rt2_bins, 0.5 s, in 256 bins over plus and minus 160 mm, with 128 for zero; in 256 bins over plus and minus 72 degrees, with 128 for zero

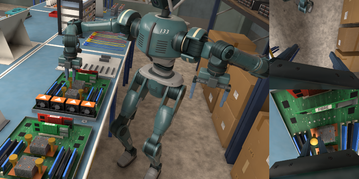R 448 -277 76, 1 -1 -100, -50 87 -1, 24. L 351 408 219, 0 0 -100, -26 97 0, 110. Base. Camera 1182 567 679, -74 -44 -50, -57 81 12

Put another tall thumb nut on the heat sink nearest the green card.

0 129 127 128 129 128 87 255 128 128 128 128 128 128 0 128 128 128
